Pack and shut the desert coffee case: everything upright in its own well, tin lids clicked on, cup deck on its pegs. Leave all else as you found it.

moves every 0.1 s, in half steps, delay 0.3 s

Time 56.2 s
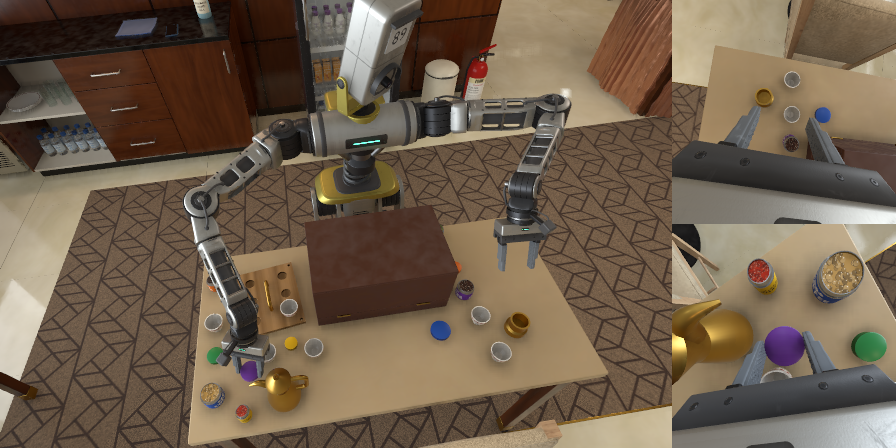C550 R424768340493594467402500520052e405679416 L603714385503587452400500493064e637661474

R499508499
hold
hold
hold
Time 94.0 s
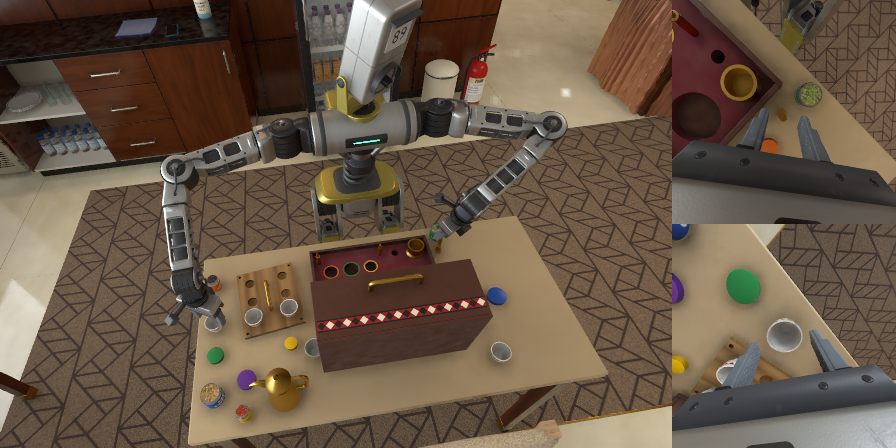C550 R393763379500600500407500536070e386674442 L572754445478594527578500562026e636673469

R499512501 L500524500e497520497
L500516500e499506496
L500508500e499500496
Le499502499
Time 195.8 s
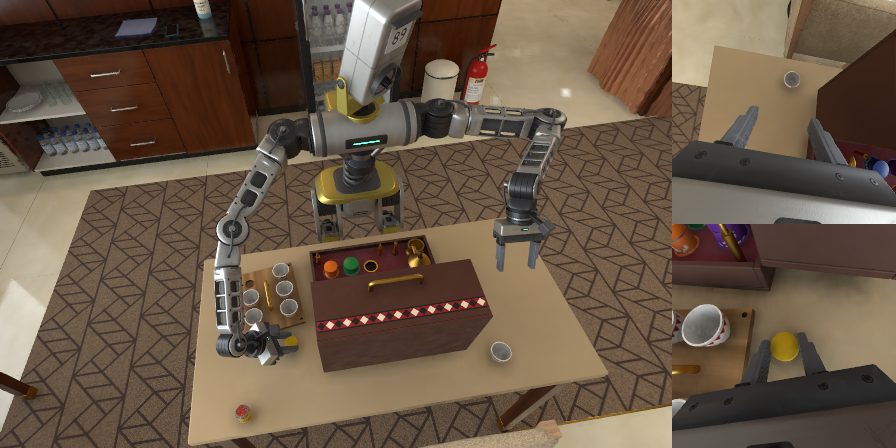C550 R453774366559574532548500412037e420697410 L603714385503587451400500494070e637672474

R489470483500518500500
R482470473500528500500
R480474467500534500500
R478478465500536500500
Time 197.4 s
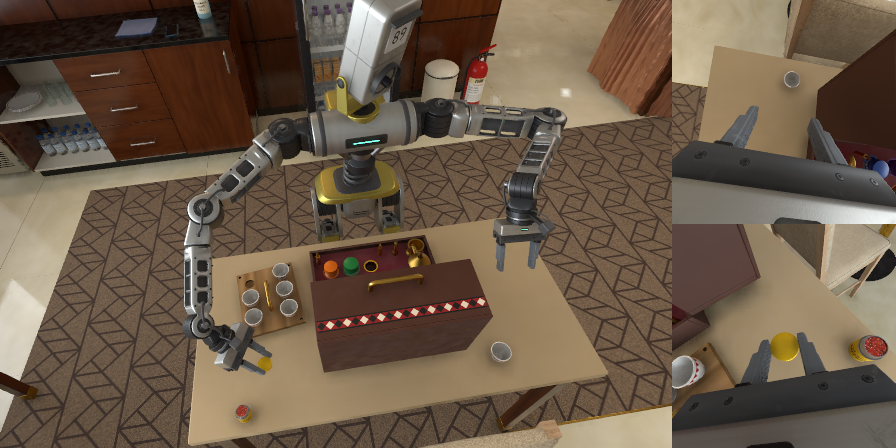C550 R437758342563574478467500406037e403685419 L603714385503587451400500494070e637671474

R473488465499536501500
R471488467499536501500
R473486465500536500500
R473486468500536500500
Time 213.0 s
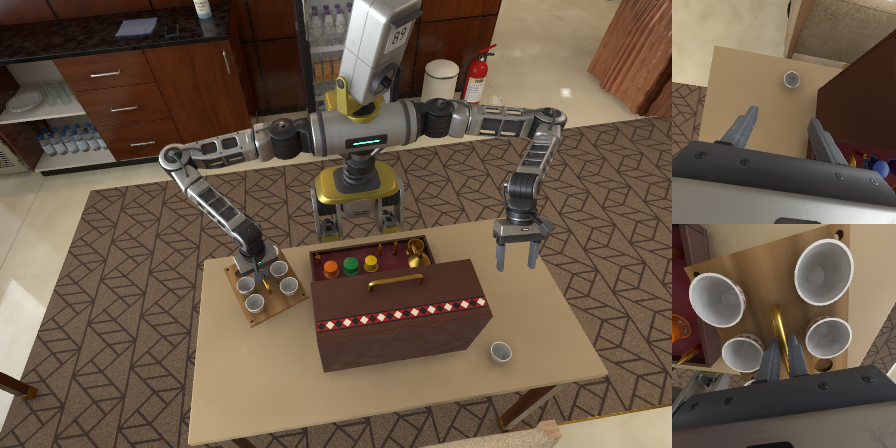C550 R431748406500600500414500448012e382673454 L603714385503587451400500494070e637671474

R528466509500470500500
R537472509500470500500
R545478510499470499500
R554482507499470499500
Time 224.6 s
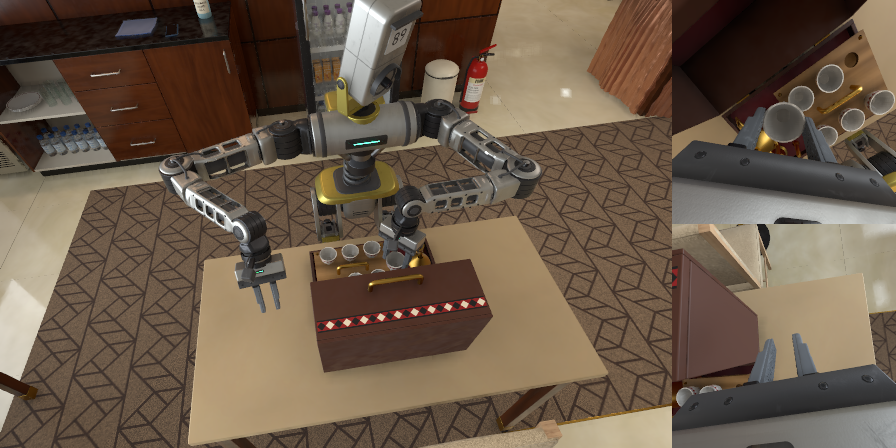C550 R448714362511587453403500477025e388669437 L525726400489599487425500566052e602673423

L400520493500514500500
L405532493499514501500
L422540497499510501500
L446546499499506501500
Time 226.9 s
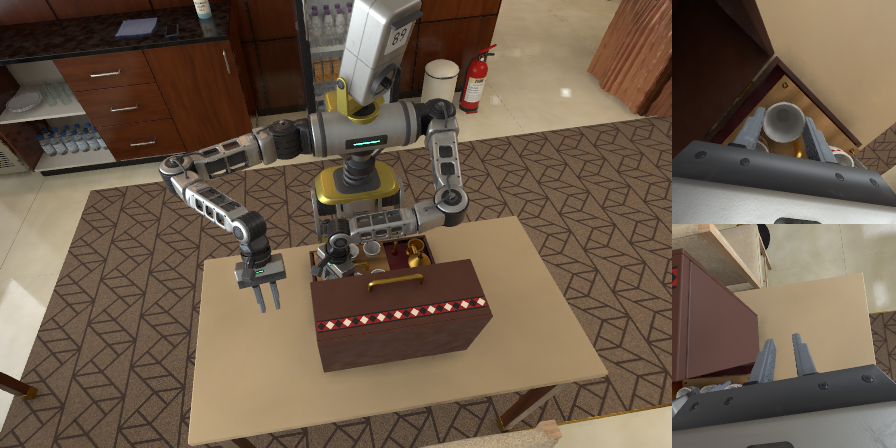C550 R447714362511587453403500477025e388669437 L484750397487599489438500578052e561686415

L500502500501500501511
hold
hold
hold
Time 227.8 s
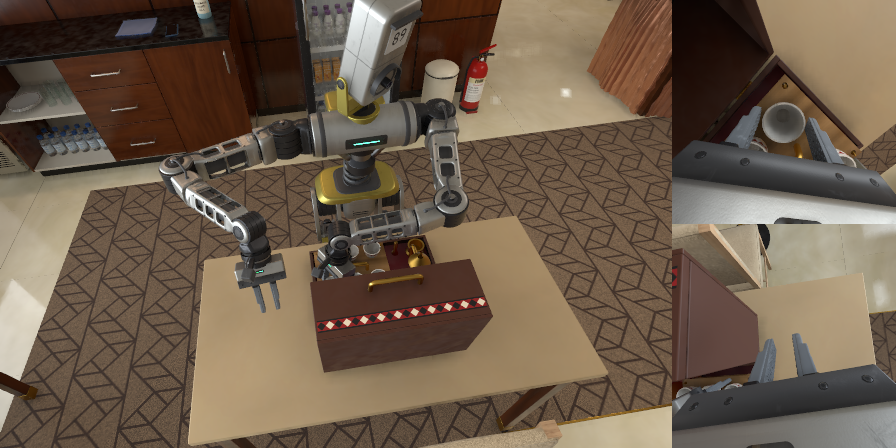C550 R447714362512587453403500477025e388669437 L484749397486598490438500578063e562685415

L507402493
L510396488494500500500
L515396483492500500500
L522398477490500501500
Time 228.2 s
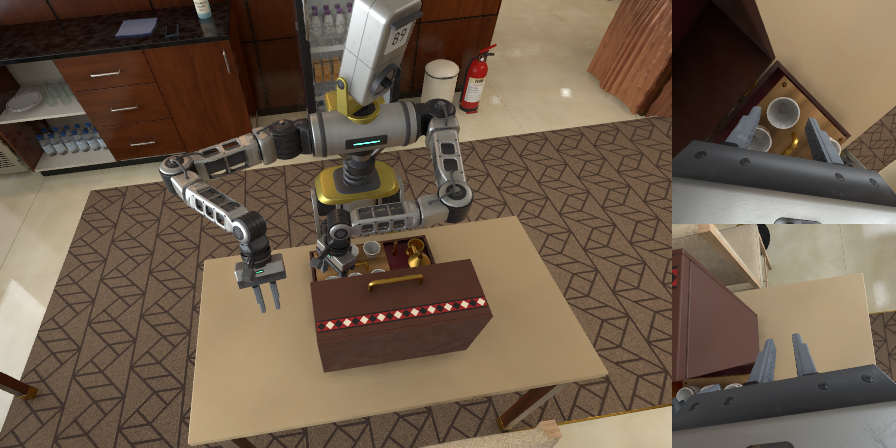C550 R447714362512587453403500477025e388669437 L484734397486598488438500578063e564676413

L529402467487500501500
L538408459483502502500
L547416450479502504500
L552426439477500502500
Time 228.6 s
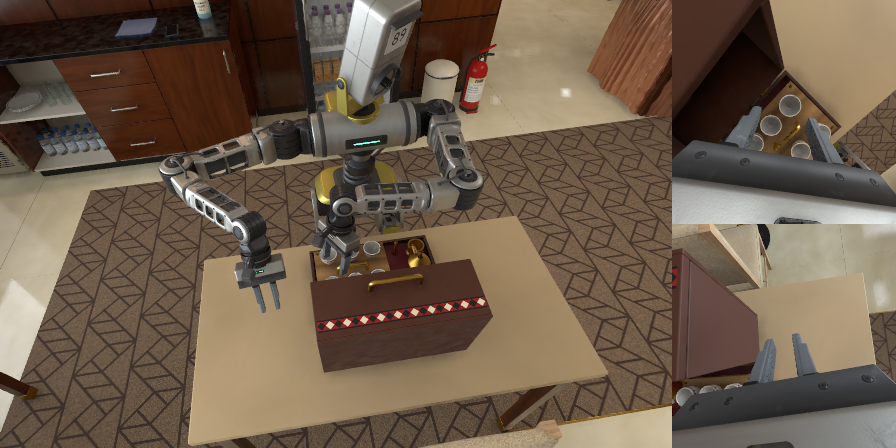C550 R447714362512587453403500477025e388669437 L488711392485597482438505578063e568664414

L556436431477502497500
L558444425479504490500
L561452420481504483500
L562462414484506477500
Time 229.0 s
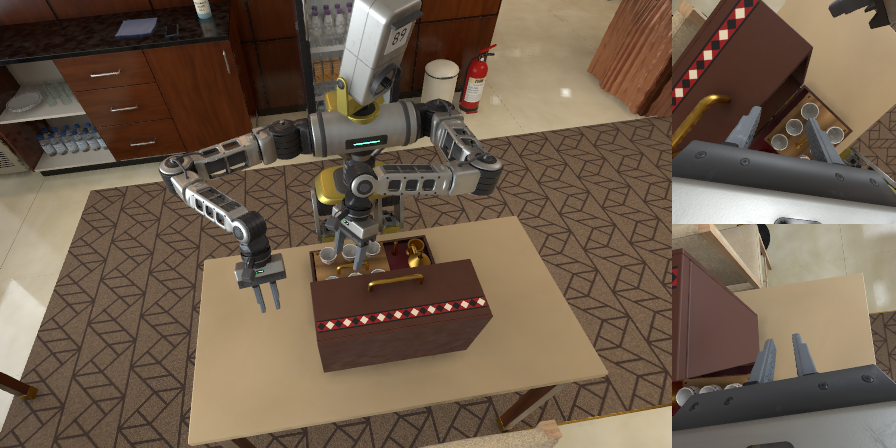C550 R448714362512587453403500477025e388669437 L498694381484593467439517577063e577656416

L559470411484508471500
L556476414484510468500
L552482418485512467500
L549486421487514469500
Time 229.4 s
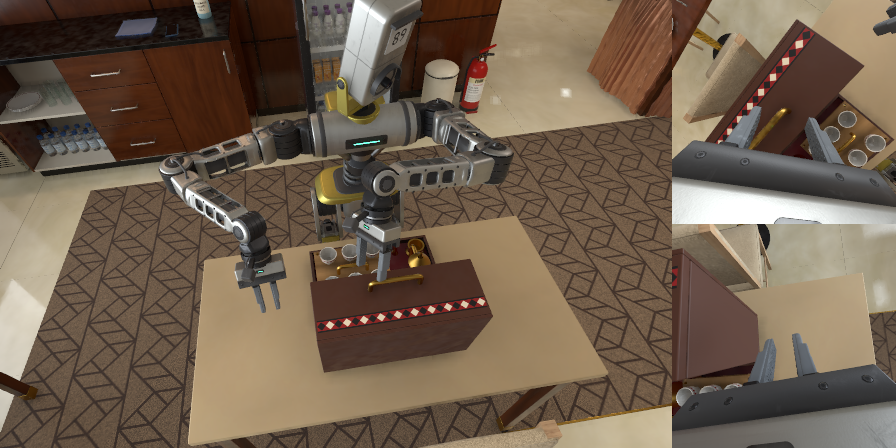C550 R448714362511587453403500477025e388669437 L512684363495589455446535576063e578651418

L544488422487514469500
L542488425485514470500
L540490429484514471500
L534492437484514474500
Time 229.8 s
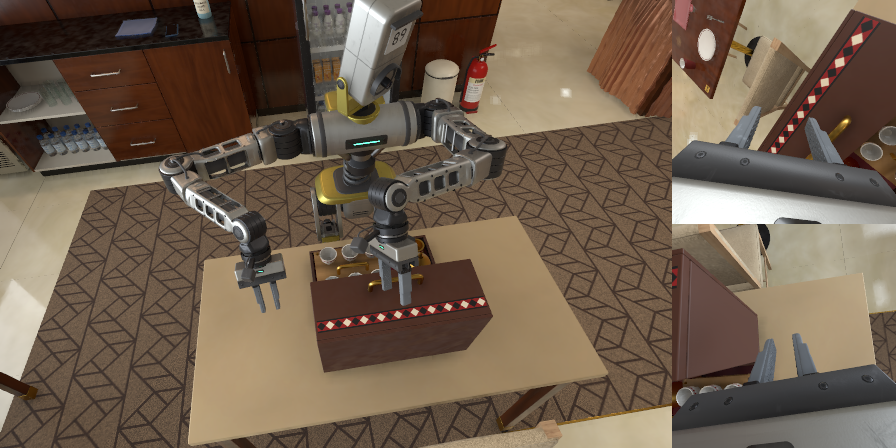C550 R447714362511587453403500477025e388669437 L523680346511584446464553576063e573648418

L527494447486512480500
L519496459489510486500
L513498473493506490500
L506500486
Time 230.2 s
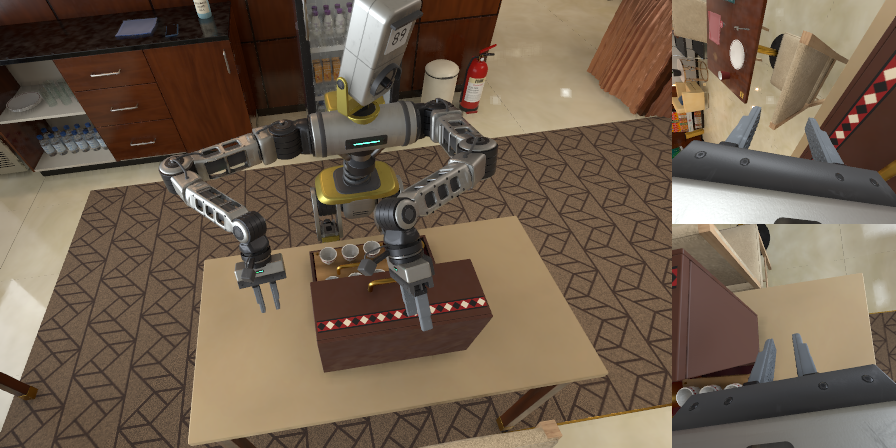C550 R448714362511587453403500477025e388669437 L532678331521574436483567572063e569649417

L502500496499502499500
L500500500
hold
hold
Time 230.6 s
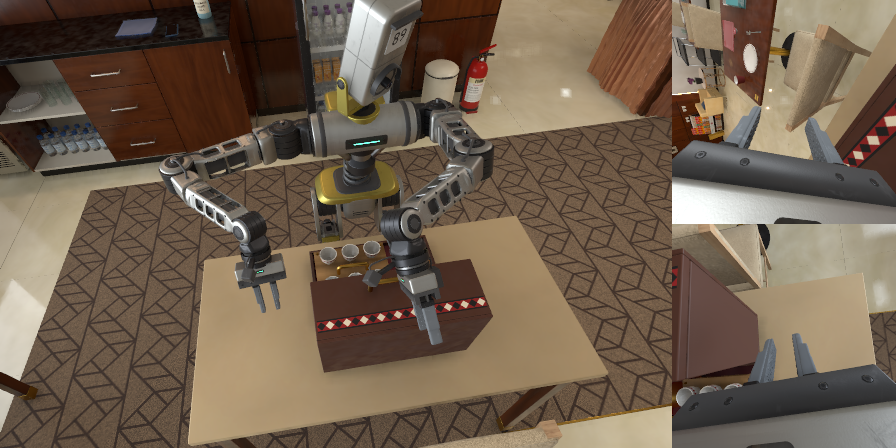C550 R448714362512587453403500477025e388669437 L534678326523570433490570570063e569649417

B497500500
B486500500
B472500500
B458500500
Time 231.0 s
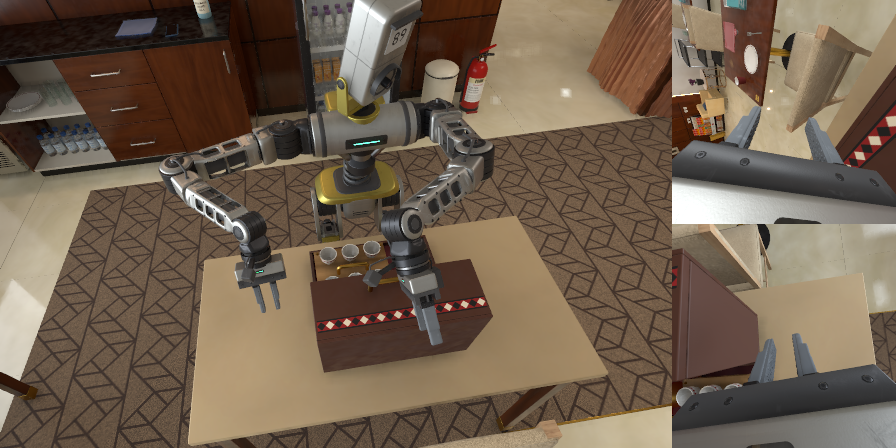C550 R447714362512587453403500477025e388669437 L534678326523570432491571570063e569649417

B448500500
B441500500
B440500500
B443500500
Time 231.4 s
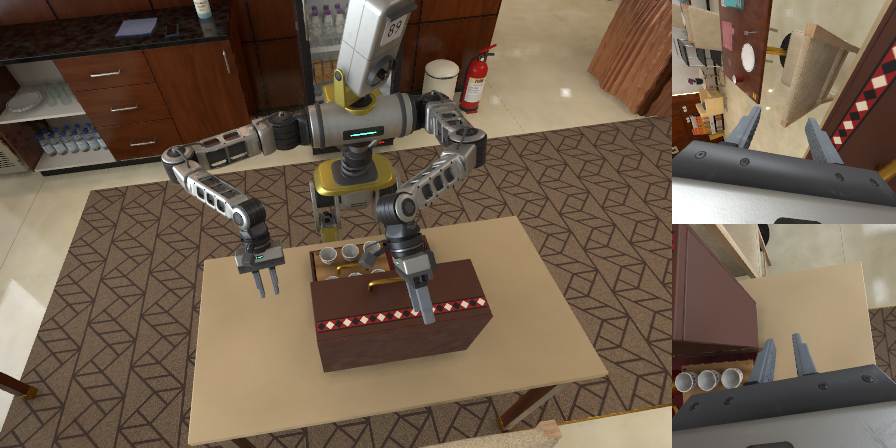C550 R445714378511587453403500477025e386669453 L532678342523570433491571570063e566649433

B451500500
B461500500
B474500500
B489500500
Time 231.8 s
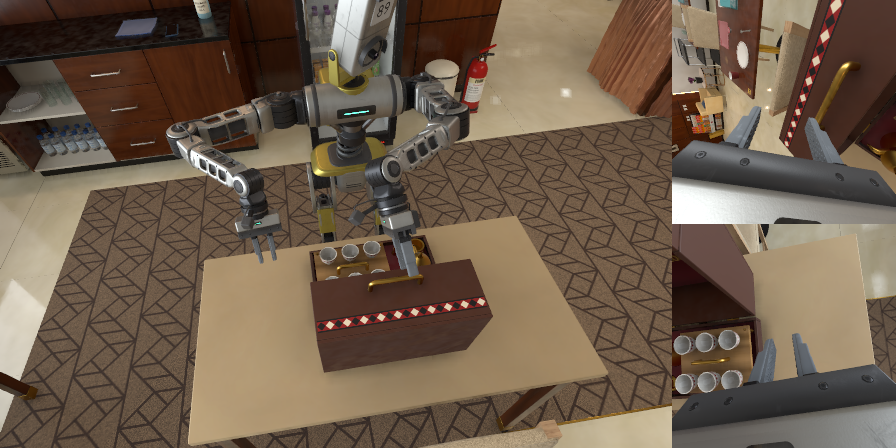C550 R441714403512587453403500477025e382669477 L528677367523570432491571570063e563649458

hold
hold
L500512497500500500464 B499500500
L500522500
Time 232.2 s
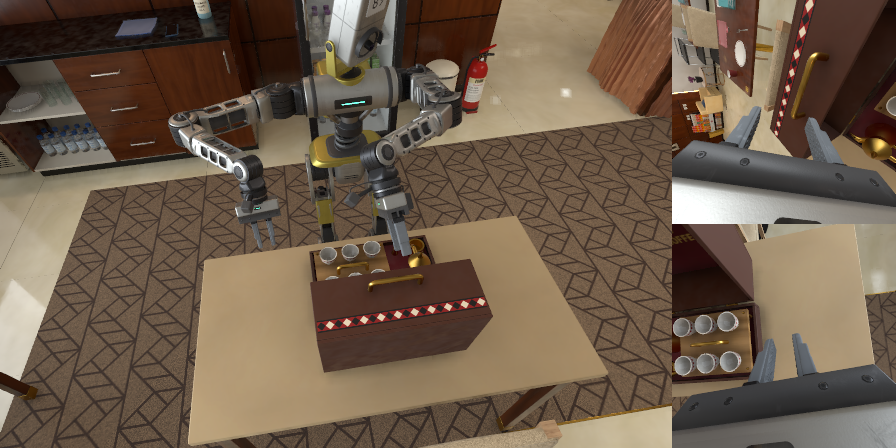C550 R440714410512587452403500477025e381669485 L527677374523570432491571570063e562649465

L500536497
L502546493
L503542494
L501524499
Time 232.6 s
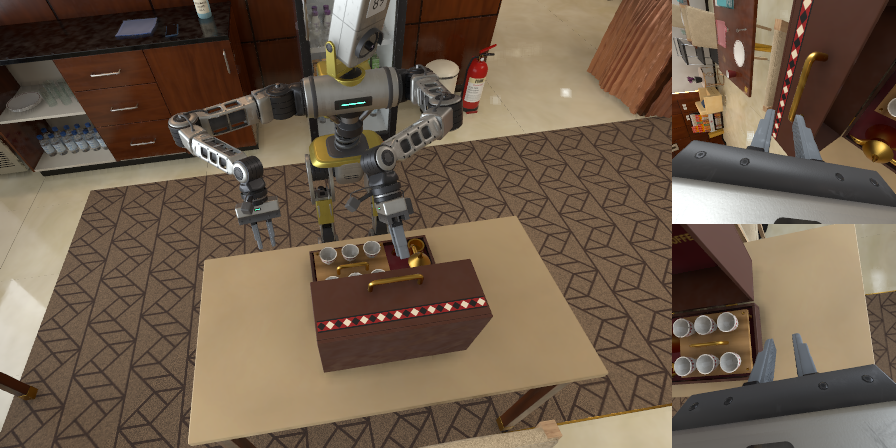C550 R440714410512587453403500477025e381669484 L527682374523570432491571570027e562651464

L500510500
L499504499
hold
L500500500
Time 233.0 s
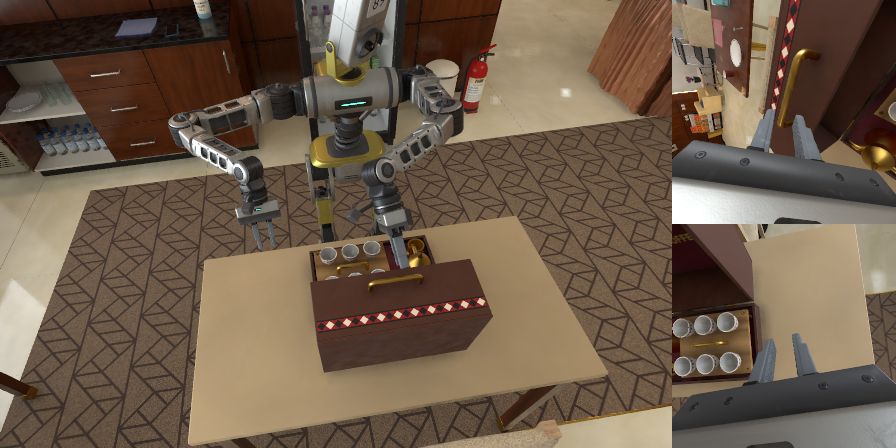C550 R440714410512587453403500477025e381669485 L527688373523570432491571570027e563654463

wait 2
L502506493
L505514487
L508524479
L509530472
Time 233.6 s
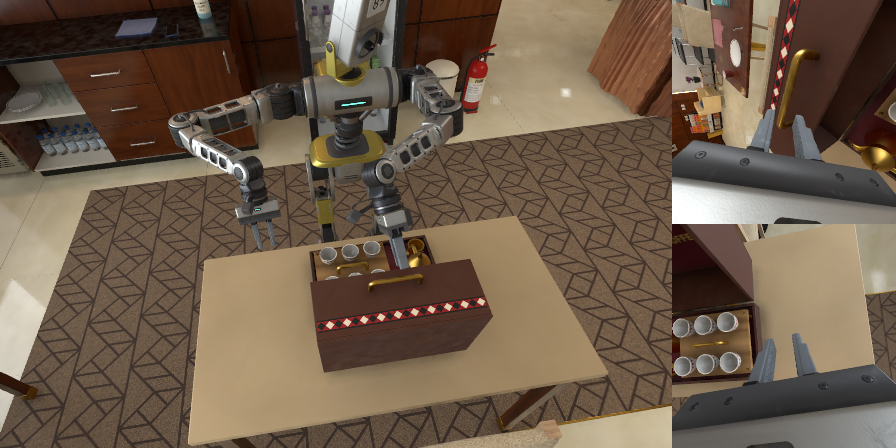C550 R440714410512587453403500477025e381669485 L527688373523570432491571570027e563655463

L509528472
L506524478500500500500
L506516483
L503512489
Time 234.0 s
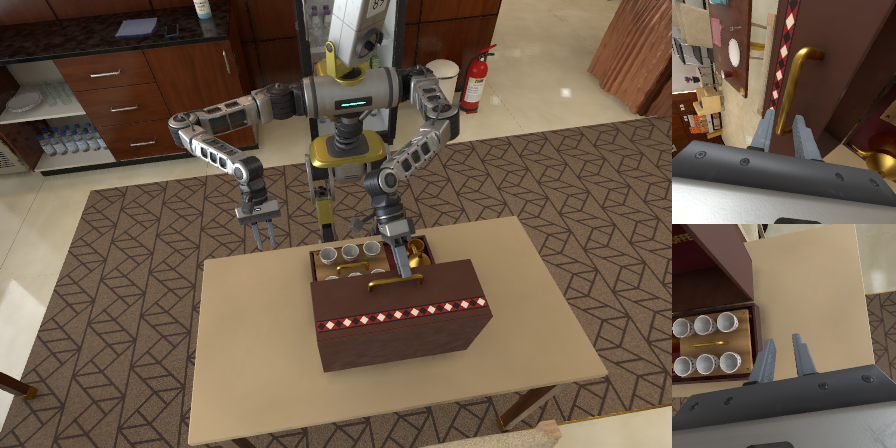C550 R440714410511587453403500477025e381669485 L529694368523570432491571570027e559659462

L503506494
hold
hold
hold
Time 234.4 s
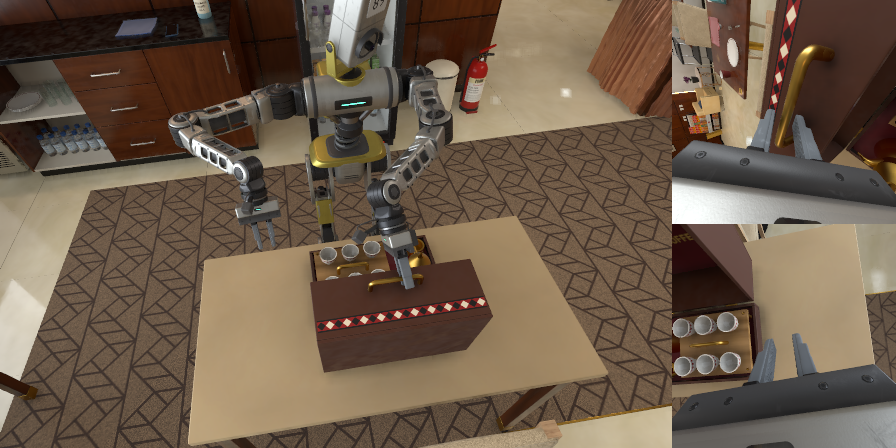C550 R440714410511587453403500477025e381669485 L530697364523570433491570570027e557661462

L500500500500500500480
hold
hold
hold
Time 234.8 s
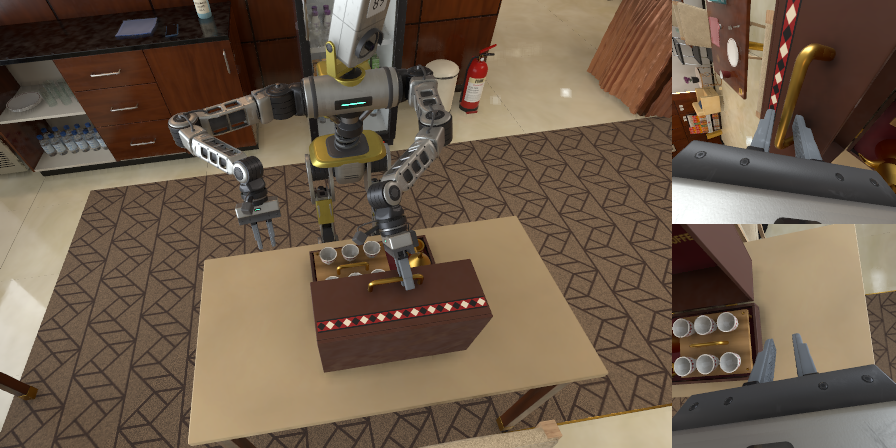C550 R440714410512587453403500477025e381669485 L530697364523570432491571570013e557661462

L498500507
L497496520
L495492544503500500500
L490490570504500502500
L488492592507498502500
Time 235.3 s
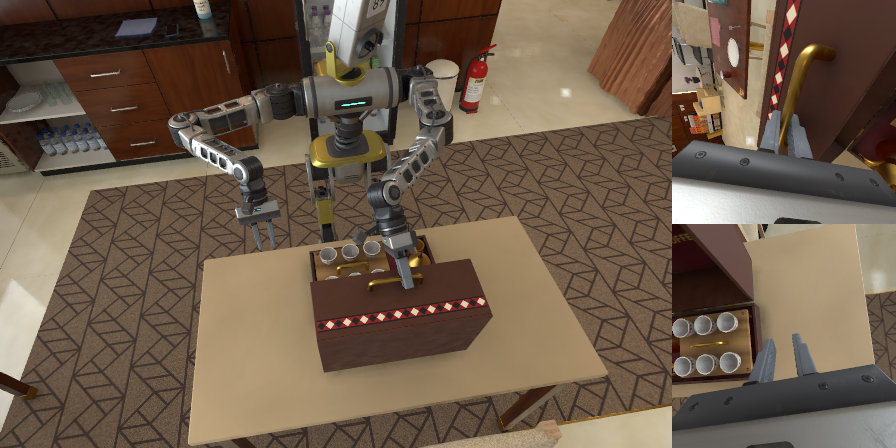C550 R440714409512587453403500477025e381669485 L530697365523570432491571570012e559660462

L487498603
L486506607507500502500
L486516607507500502500
L486524604507500502500
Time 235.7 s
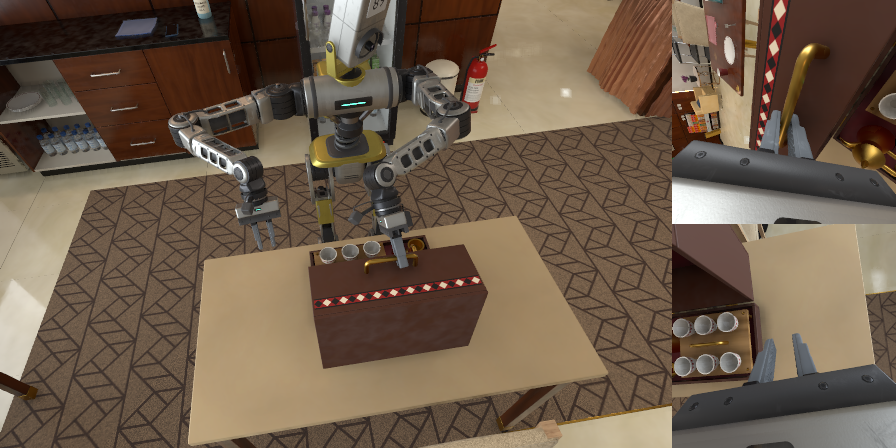C550 R440714410512587453403500477025e381669485 L528695383523571434491569571012e571655465

L487534603507500502500
L488542600508500500500
L488550597508500500500
L488558592508500500500
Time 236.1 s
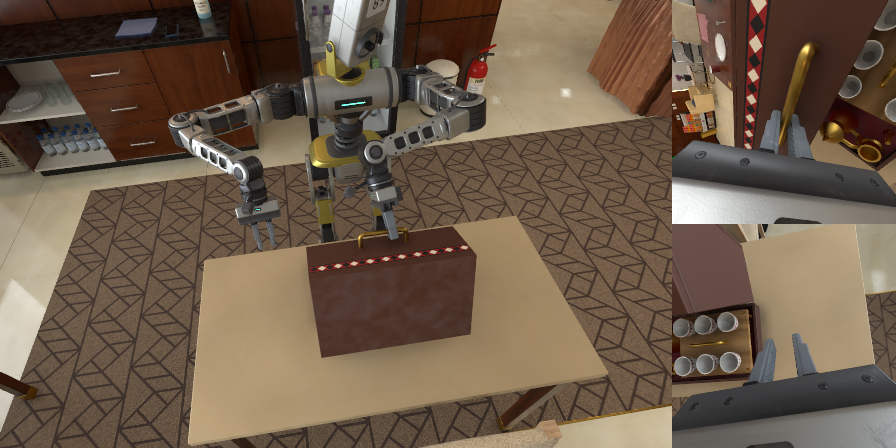C550 R440714410512587453403500477025e381669485 L525699405522573435490567573012e579653467

L489564587
L489570582506500500500
L489576579507500499500
L491582572507500499500
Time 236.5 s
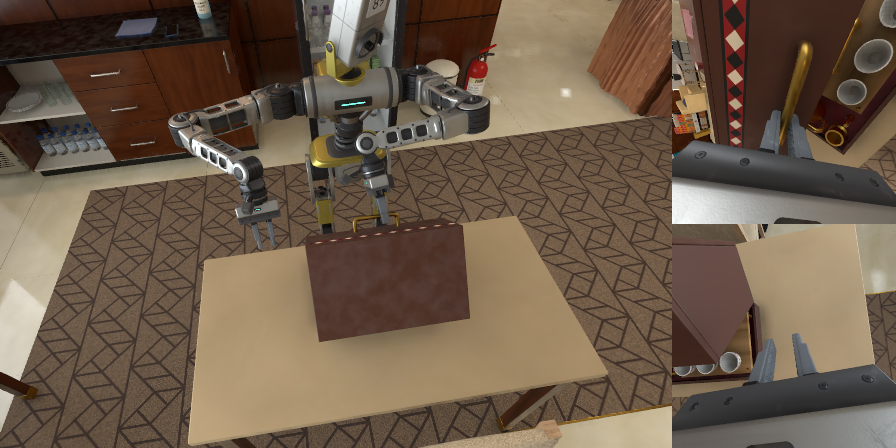C550 R440714410512587453403500477025e381669485 L522710426522576439490564576012e581656467

L493586565507500499500
L493588556507500499500
L493588551506500500500
L495584541506502500500
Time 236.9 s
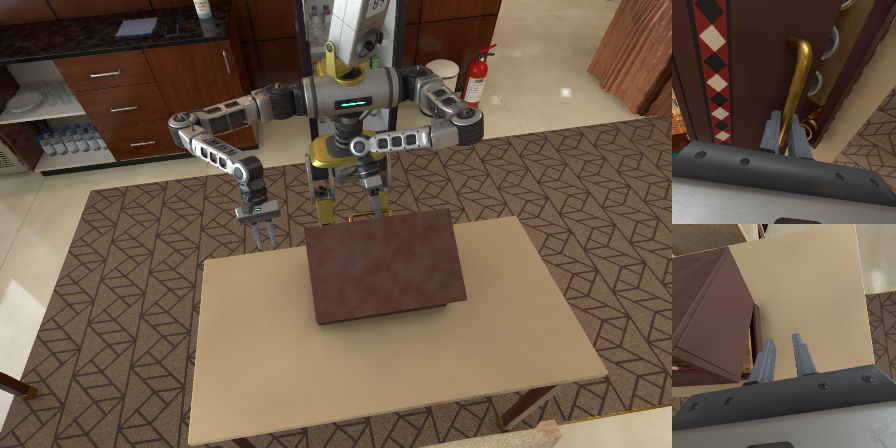C550 R440714410512587453403500477025e381669485 L520724440522578441489562578012e578662465

L495576532506502500500
L497562523
L498548516
L498532510503500497500
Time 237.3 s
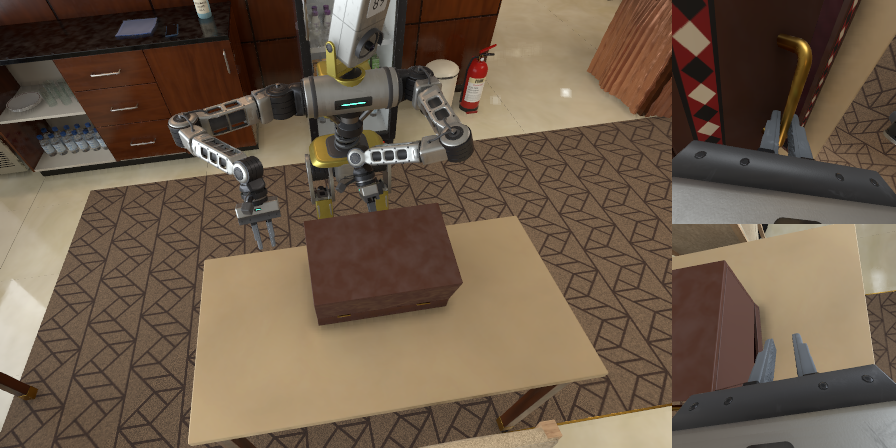C550 R440714410511587453403500477025e381669485 L519743450521580444489559580012e574674463

L498520507
L498512504
L500510503503502500500
L500508503
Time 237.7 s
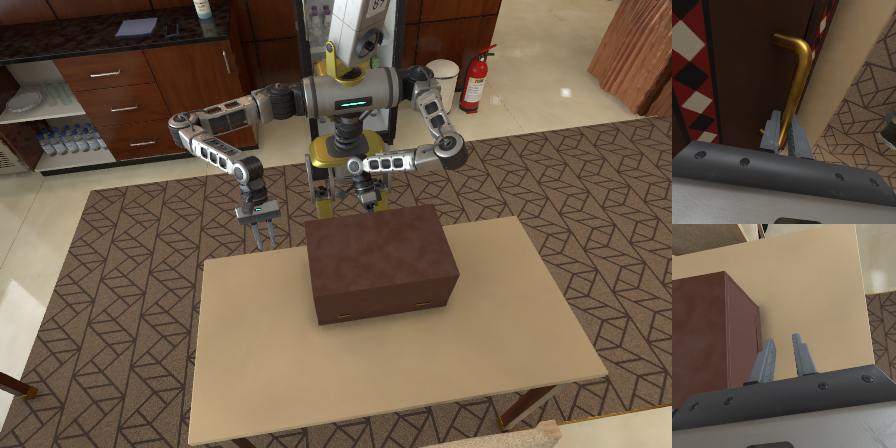C550 R440714410511587453403500477025e381669485 L518753453522581445489558581012e571682463

L500506503
L500508503
L500508503
L500506503
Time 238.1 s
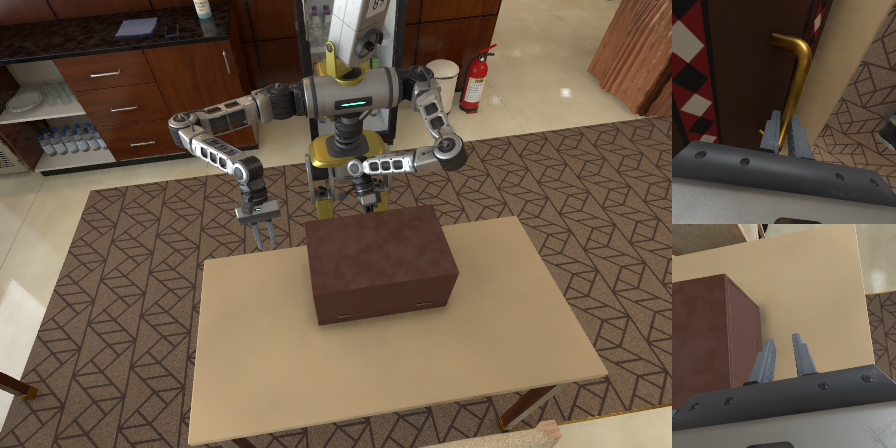C550 R440714410512587453403500477025e381669485 L518755453521581446489557581012e571683463

L500504503
L500504503
hold
hold
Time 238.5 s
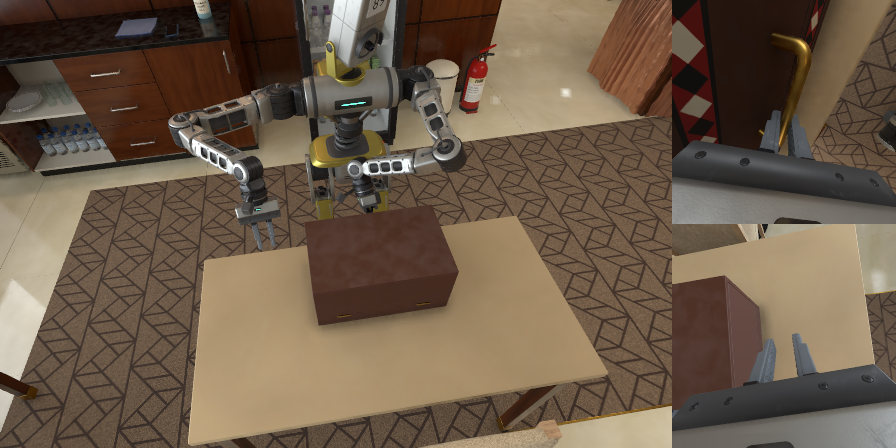C550 R440714410512587453403500477025e381669485 L518756454521581445489557581012e570684464

hold
L500500500501500499514
hold
hold
hold
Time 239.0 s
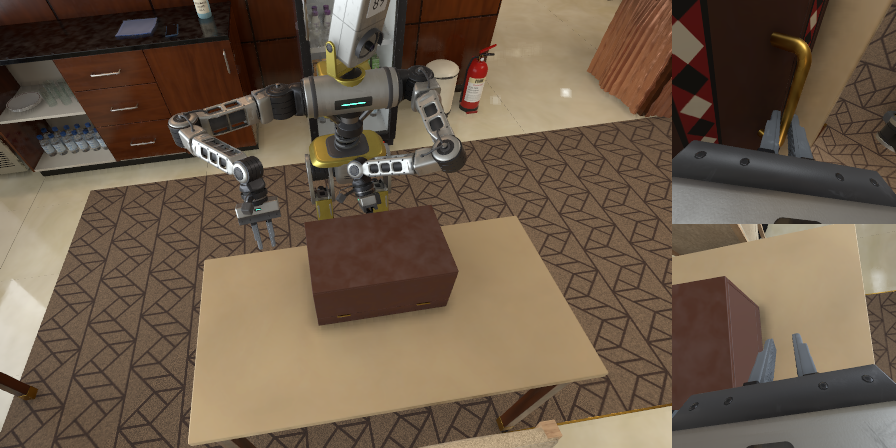C550 R440714410512587453403500477025e381669485 L518757454521581446489557581020e570685464

L498494504
L497484511
L495466518500498500500
L496444528501496501500e492466494
L508428531503488503500e493440493
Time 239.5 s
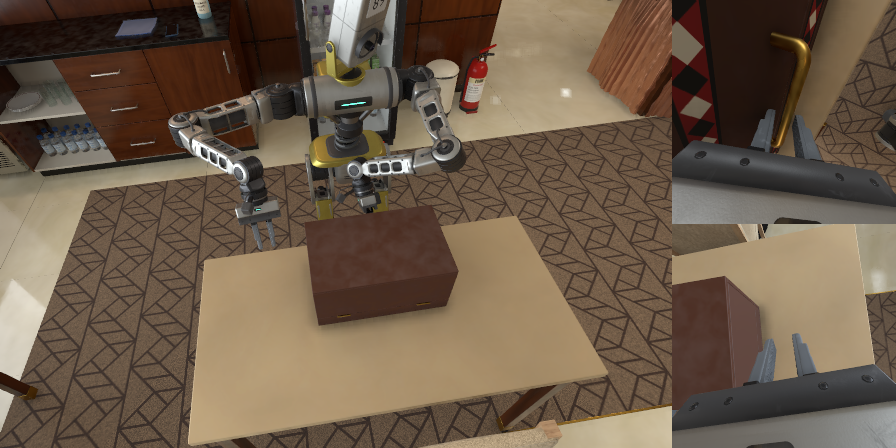C550 R440714410511587453403500477025e381669485 L518756454521581446489557582026e570684463

L528418523504476504500e511422495
L541416514507468507500e530402505
L548418510507464510500e542404515
L548422507505464509500e553430521
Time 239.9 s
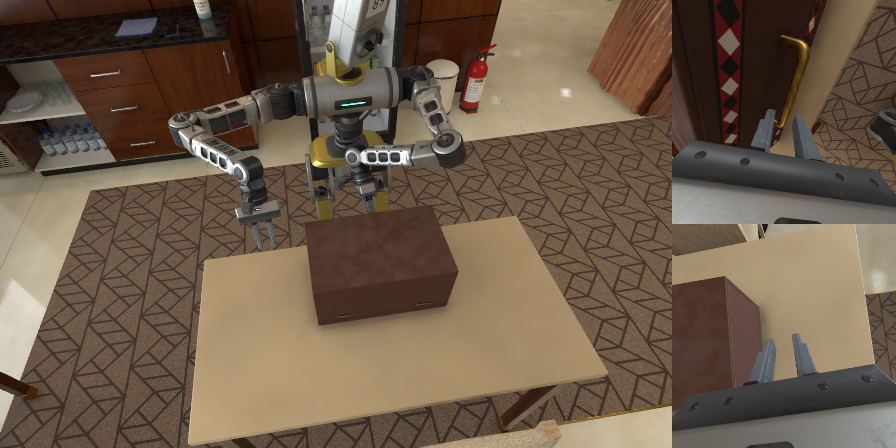C550 R440714410512587453403500477025e381669485 L519743460523582448483556581026e570673462

L548426504505464509500e562448527
L551434501505466511500e566442537
L552444497504466513500e568446543
L555454492502466514500
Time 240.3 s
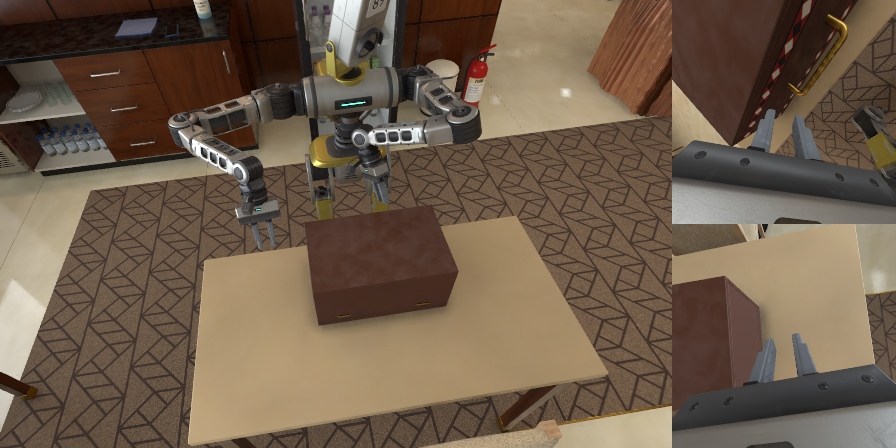C550 R440714410512587453403500477025e381669485 L527728462529586457462551577026e577659465

L556462486501468516500
L558470483500470517500
L560478479498470518500
L561486475497470520500
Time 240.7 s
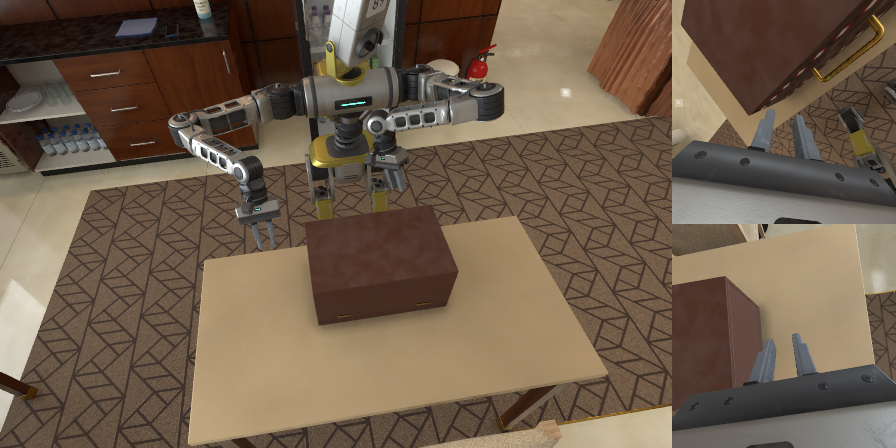C550 R440714410512587453403500477025e381669485 L540714461529590468436543564026e597649477

L563490470495472521500
L566496468492472521500
L566502465491472520500
L567506461490474521500
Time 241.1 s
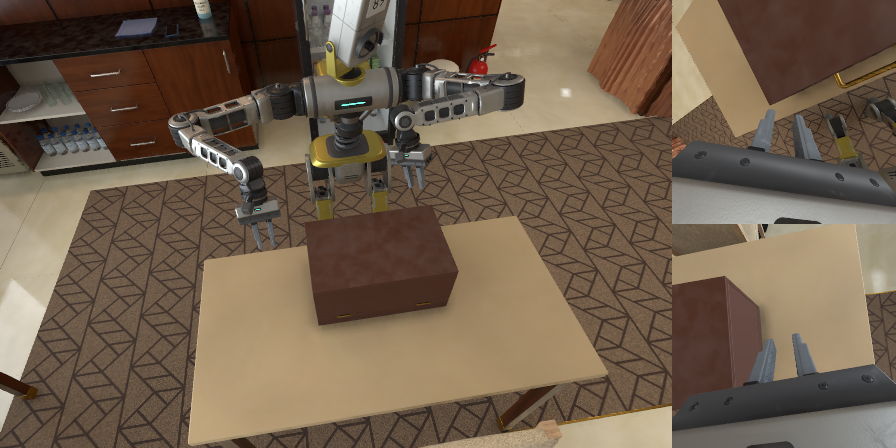C550 R440714410512587453403500477025e381669485 L553710457522594473418533547026e613653490

L569508459490474521500
L572512459487474521500
L572512457485474519500
L573512455484476518500
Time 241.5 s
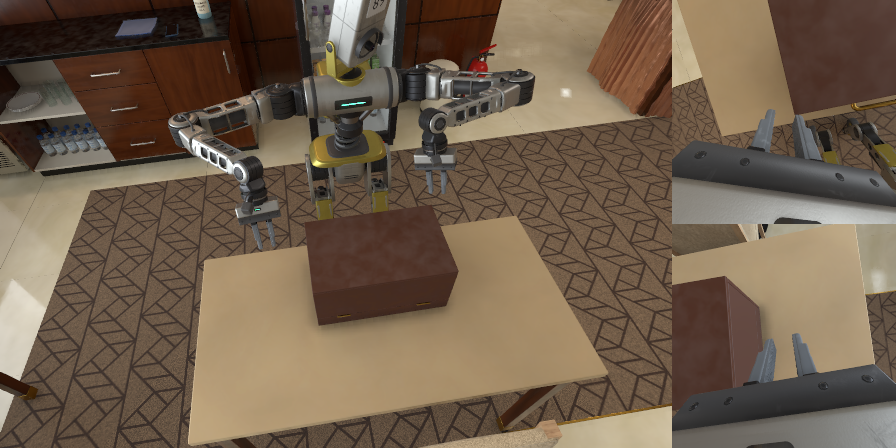C550 R440714410512587453403500477025e381669485 L568710449512595470406521527026e624659505

L572510457483476517500
L565510461483480514500
L555508467486484511500
L540506476488488508500
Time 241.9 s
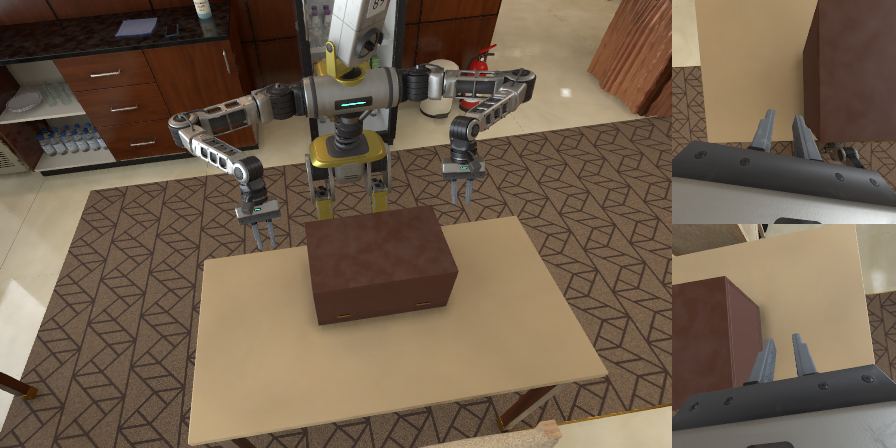C550 R440714410512587453403500477025e381669485 L584713439505592461401509507026e629665516

L526504484491492505500
L514502492496494501500
L506500497
L501500499500500500500
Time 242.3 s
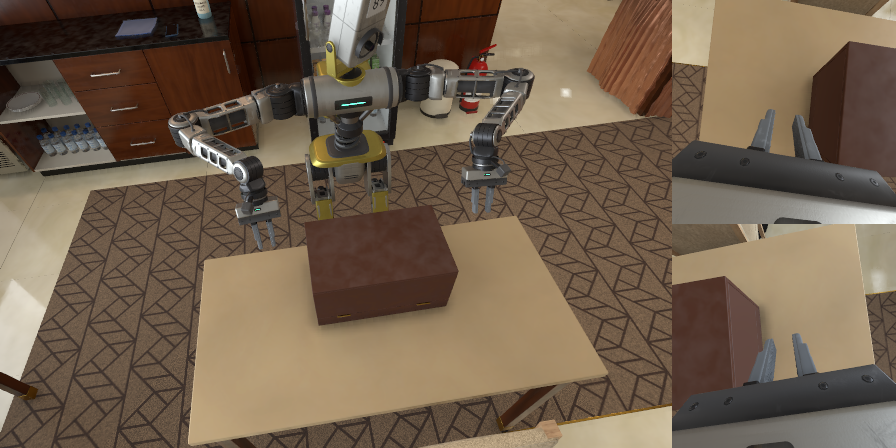C550 R440714410512587453403500477025e381669485 L594715433503588453400501496026e630668521

hold
hold
hold
hold
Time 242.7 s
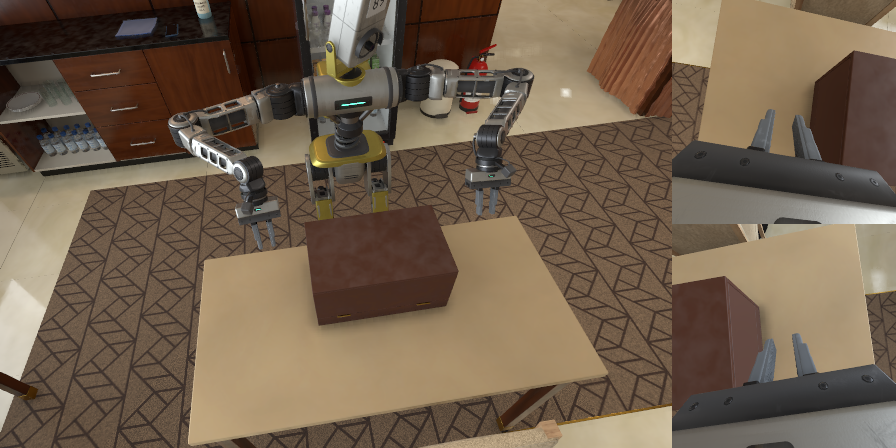C550 R440714410512587453403500477025e381669485 L596715432503588452400500494026e630668521

hold
hold
hold
hold
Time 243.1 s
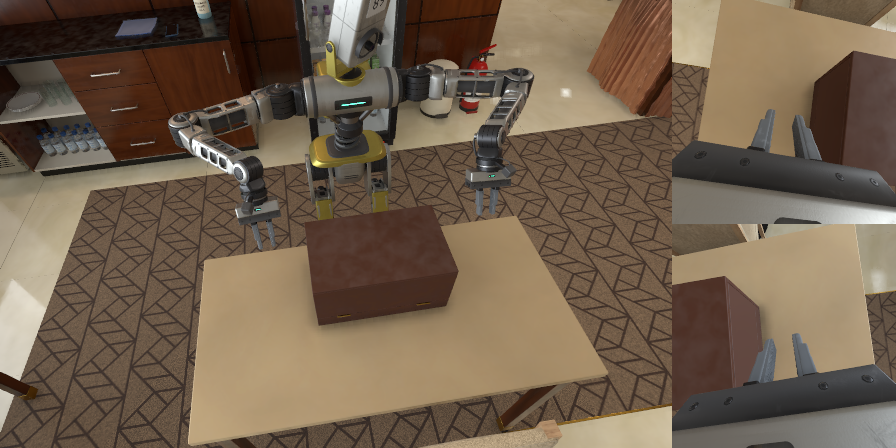C550 R440714410512587453403500477025e381669485 L596715432503588452400500494026e630668521

hold
hold
hold
hold
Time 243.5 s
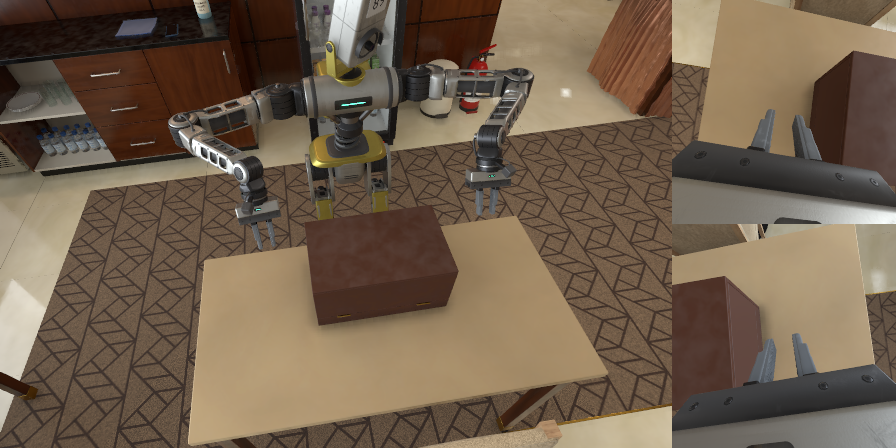C550 R440714410512587453403500477025e381669485 L596715432503588452400500494026e630668521

done
